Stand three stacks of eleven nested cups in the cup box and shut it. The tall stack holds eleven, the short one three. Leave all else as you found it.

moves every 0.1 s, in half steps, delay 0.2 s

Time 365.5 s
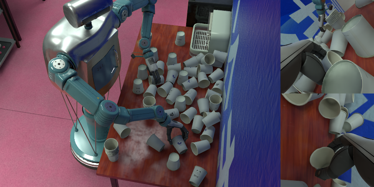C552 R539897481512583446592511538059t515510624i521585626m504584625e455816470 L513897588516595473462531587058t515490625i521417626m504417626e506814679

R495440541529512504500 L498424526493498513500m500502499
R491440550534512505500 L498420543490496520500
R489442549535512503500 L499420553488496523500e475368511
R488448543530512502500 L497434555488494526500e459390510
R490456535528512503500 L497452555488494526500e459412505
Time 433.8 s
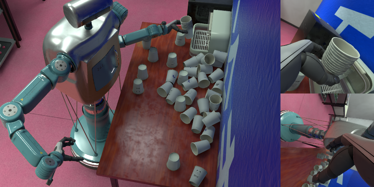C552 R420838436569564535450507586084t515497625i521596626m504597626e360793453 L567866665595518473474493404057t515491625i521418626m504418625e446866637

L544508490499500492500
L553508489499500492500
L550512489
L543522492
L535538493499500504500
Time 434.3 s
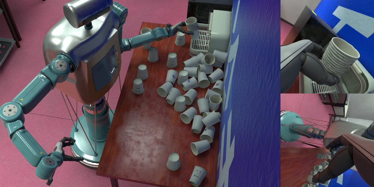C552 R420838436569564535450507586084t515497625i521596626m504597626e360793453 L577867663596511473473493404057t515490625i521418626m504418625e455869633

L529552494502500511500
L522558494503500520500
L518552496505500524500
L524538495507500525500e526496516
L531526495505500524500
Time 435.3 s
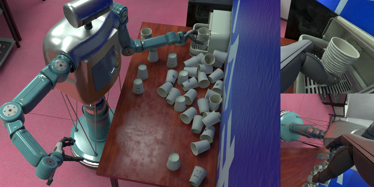C552 R420838436569564535450507586084t515497625i521596626m504597626e360793453 L594885659590536474475491403057t515490625i521418626m504418625e473869632

L504504498
L500504500t502494500i499504500
hold
hold
hold
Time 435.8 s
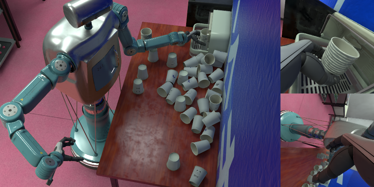C552 R420838436569564535450507586084t515497625i521596626m504597626e360793453 L596887659588539474476491403057t516490625i521418626m504418625e477868632

Lt500497500i500502500m500501500
Lt499500500i501500500m500499500
Lt500501500i500499500
Lt500502500i500498500m500498500
Lt500502500i500498500m500497500
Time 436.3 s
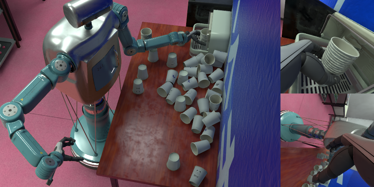C552 R420838436569564535450507586084t515497625i521596626m504597626e360793453 L596887659589539474476491403059t516491625i521417626m504418625e477868632

Lt500503500i500497500m500497500
Lt500509500i500491500m500490500
Lt500511500i500489500m500489500
Lt499508500
hold
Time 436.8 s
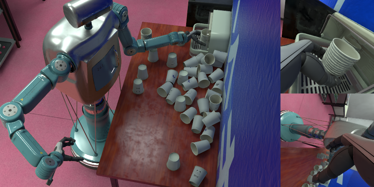C552 R420838436569564535450507586084t515497625i521596626m504597626e360793453 L596887659589539474476491403072t516498625i521411626m504411626e477868632

L496498499502500501500
L489492502
L476480505
L463466510
L449456513
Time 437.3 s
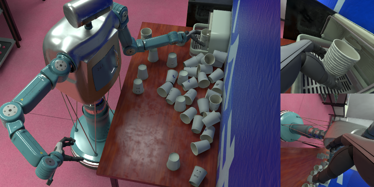C552 R420838436569564535450507586084t515497625i521596626m504597626e360793453 L595885659588539475476492403084t515503625i521404626m504404625e476868632

L439448513500502500500e439496540
L434446509502506501500
L432452502502508501500
L427460499502512504500
L418466498504514505500
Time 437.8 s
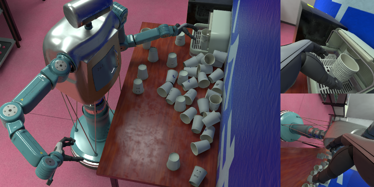C552 R420838436569564535450507586084t515497625i521596626m504597626e360793453 L579873662587540473474492404084t515503625i521404626m504404625e462868640

L408466501504518505500
L400466502504520505500e392434565
L395466508505520506500e386412566
L393468512505522506500
L394472517505522506500
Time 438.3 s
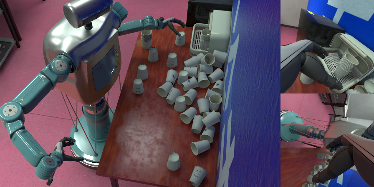C552 R420838436569564535450507586084t515497625i521596626m504597626e360793453 L555863661581545462460494408084t515503625i521404626m504404625e438858653

L395474523504522508500
L406478524503520507500e422354530
L429486523502514504500e442410495
L445492522502510504500e459466468
L449494520502510504500e463490456
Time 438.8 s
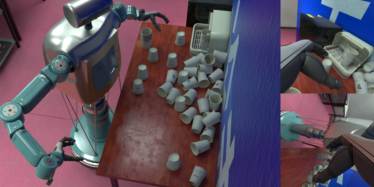C552 R420838436569564535450507586084t515497625i521596626m504597626e360793453 L527857666569552450444494417084t515503625i521404626m504404625e410823665

L442498522502512504500e468496452
L433500528504516505500e471494455
L428502532504518505500
L427510536504518505500e480498466
L428522539502516504500e490498480
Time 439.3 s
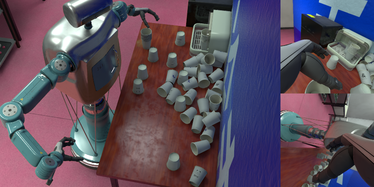C552 R420838436569564535450507586084t515497625i521596626m504597626e360792453 L511856672561556445436494423084t515503625i521404626m504404625e401818654

L437538536503516502500e494500491
L448552531503512502500e504502505
L465568521503508502500e511510513
L479576515500506503500e511512515
L491572506e515512521
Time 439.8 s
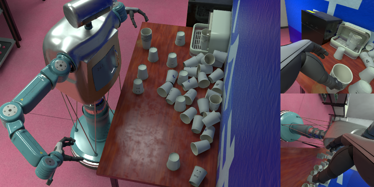C552 R420838436569564535450507586084t515497625i521596626m504597626e360793453 L494865681552559439427494432084t515503625i521404626m504404625e398818649

L499562502e513508519
L500538500502500501500e508502513
Le502500504
hold
hold
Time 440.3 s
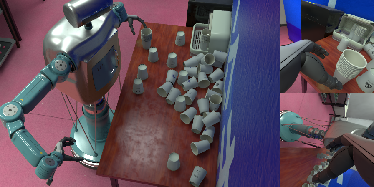C552 R420838436569564535450507586084t515497625i521596626m504597626e360793453 L492880683551560438426494433084t515503625i521404626m504404625e402821653

L514512483i500501500m500502500e503494510
L530526465t500497500i500503500m500505500e508490520
L538536454e512496524
L538538451i500503500e515502523
L531530461t500498499i500503500e515504521
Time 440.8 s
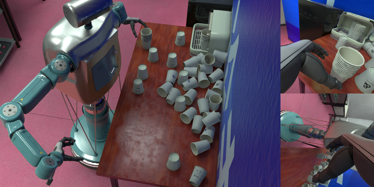C552 R420838436569564535450507586084t515497625i521596626m504597626e360793453 L496884678550560438426494433080t515502625i521406626m504407625e402820655

L522520474e512506514
L512510487t500498500e504502505
L504504495m500501500e502502501
Lt500494501i500503500m500503500
Lt500499500i500499500m500501500
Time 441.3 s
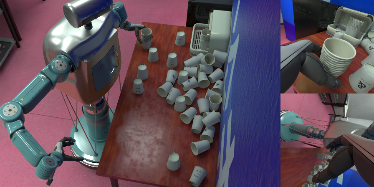C552 R420838436569564535450507586084t515497625i521596626m504597626e360793453 L502890670550560438426494433074t515499625i521410626m504409625e405821660

Lt500496500i500501500m500501500
Lt500495500i500502500m500501500
Lt500502500i500499500m500499500
L499500502t500503500
hold
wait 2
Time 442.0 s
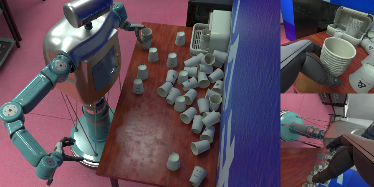C552 R420838436569564535450507586084t515497625i521596626m504597626e360793453 L502890670550560438426494433071t515496625i521410626m504410625e405821660

Lt500497500i500504500m500506500
Lt500492500i500509500m500511500
Lt500491500i500510500m500511500
Lt500491500i500509500m500505500
Lt500504500i500499500m500499500
Lt500499500i500500499m500501500
Lt500496499i500502499m500503499
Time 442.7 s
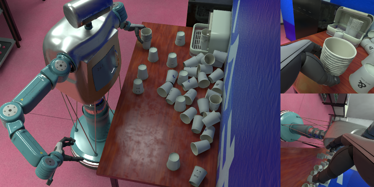C552 R420838436569564535450507586084t515497625i521596626m504597626e360793453 L502890670550560438426494433058t515491625i521418626m504419626e405821660

hold
Lt500494499i500504500m500504499
Lt500494500i500505500m500505500
Lt500493500
hold
hold
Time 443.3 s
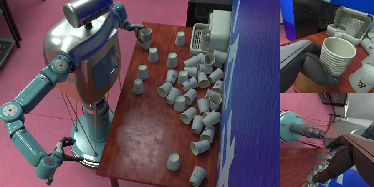C552 R420838436569564535450507586084t515497625i521596626m504597626e360793453 L502890670550560438426494433057t515491624i521419625m504420625e405821660

L502482501
L506464502500498500500e491492491
L516456504500496497500e491500486
L527456507498494496500e500502497
L545458513498490496500e508496516
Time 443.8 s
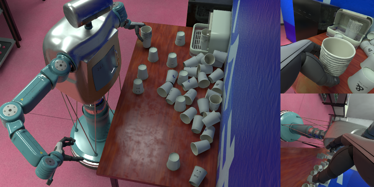C552 R420838436569564535450507586084t515497625i521596626m504597626e360793453 L503885671551560439426494433057t515492624i521419625m504421626e405820659

L560458516498488496500e521498530
L569464518497486493500e529500538
L570468519497484493500e536500543
L569472518496484495500e540500544
L564474514495486494500e530530517
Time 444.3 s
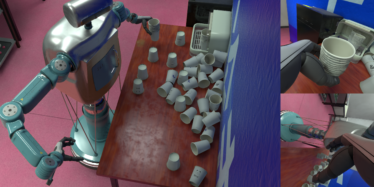C552 R420838436569564535450507586084t515497625i521596626m504597626e360792453 L518875675560557443433496426057t515492624i521419625m504421626e408820664

L559478513496488492500
L557482517497486493500
L569478520497484493500
L586478525497480493500
L596480527496478492500
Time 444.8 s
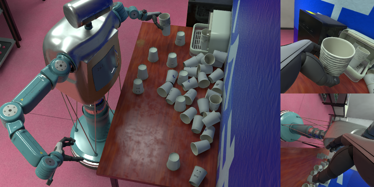C552 R420838436569564535450507586084t515497625i521596626m504597626e360793453 L535868679569551449443497418057t515492624i521419625m504421626e417831666

L599484527496478492500
L593490525497480493500
L585496522497482493500
L570504516497484493500
L555508513499488494500
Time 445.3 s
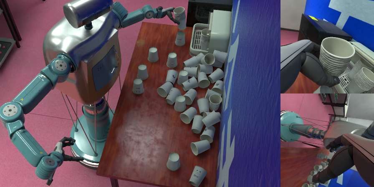C552 R420838436569564535450507586084t515497625i521596626m504597626e360793453 L560864687581544461458497409057t515492624i521419625m504421626e441855660

L539510508500492497500
L524510505
L510506503500498500500t501492500
hold
hold
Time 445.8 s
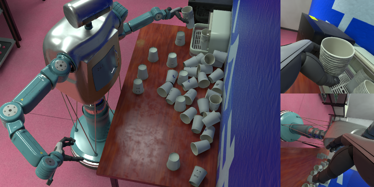C552 R420838436569564535450507586084t515497625i521596626m504597626e360793453 L572866690585541467465497406057t515492624i521419625m504421626e456861655

hold
L514500495502498501500
L529500491506498502500
L545504488504498498500
L553508489499498494500
L553520489497500493500
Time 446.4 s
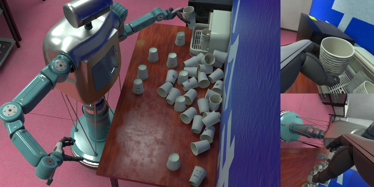C552 R420838436569564535450507586084t515497625i521596626m504597626e360793453 L575866689585542469466498406057t515492624i521419625m504421626e460862654

L548534488500500493500
L539550491
L529560494500500503500
L521558495502500511500
L520546497503500520500
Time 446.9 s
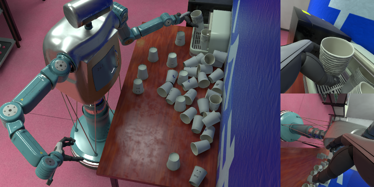C552 R420838436569564535450507586084t515497625i521596626m504597626e360793453 L588873686587538469467500406056t515492624i521419625m504421626e472864649

L524530495505500524500
L526516494505500524500t501493500i500505500m500505499
L532508493505500524500e545486503
L537502492504500525500e551482505
L534502495505498521500m501504499e546484501
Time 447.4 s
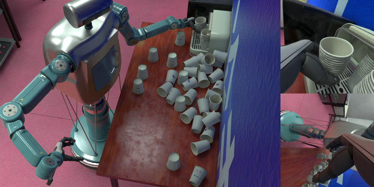C552 R420838436569564535450507586084t515497625i521596626m504597626e360793453 L594884685580553470467497406055t516491624i521420625m504421626e481863648

L525504496503500512500e534488497
L512506497501500506500e517494497
L504504498
hold
hold
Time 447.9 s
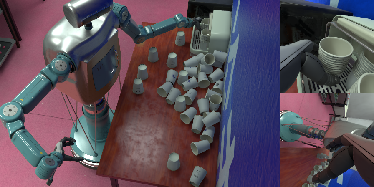C552 R420838436569564535450507586084t515497625i521596626m504597626e360793453 L601886683571565472468495406056t516492625i521420626m504421625e491859648

hold
Lt500496500i500502500m500502500
Lt500501500i500500501m500500501
Li500499500m500499500
Lt500501500i500498500m500498500
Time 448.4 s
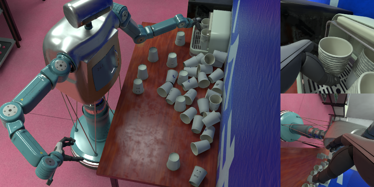C552 R420838436569564535450507586084t515497625i521596626m504597626e360793453 L601886683571565472468495405056t516492625i521420626m504421625e491860648

Lt500502500i500498499m500498499
Lt500503500i500497500m500497500
Lt500508500i500491500m500488500
Lt500509500i500489500m500487500
Lt499506500
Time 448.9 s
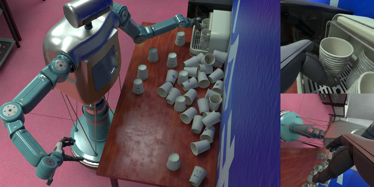C552 R420838436569564535450507586084t515497625i521596626m504597626e360793453 L601886683571565472468495405062t516495625i521417625m504419626e491860648

Lt499501500
L496498502
L490492503
L478480506
L462468512
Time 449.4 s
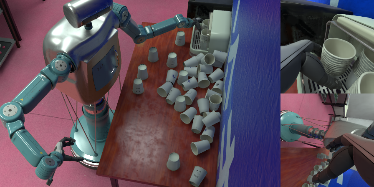C552 R420838436569564535450507586084t515497625i521596626m504597626e360793453 L601886683571565472468495405081t515502625i522406626m504406626e490860648

L454446516
L452422515
L461408509500500503500
L480406500504500505500
L505414486506500512500e531472529
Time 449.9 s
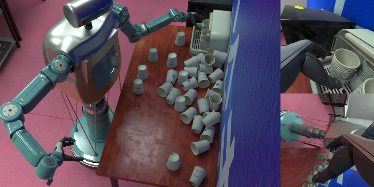C552 R420838436569564535450507586084t515497625i521596626m504597626e360793453 L591874687571565473468495405080t515501625i521406625m504406626e482861652

L527422470510500520500e557462531
L543434457516500526500
L553448450519500531500
L553462450519498531500
L547476455517498527500
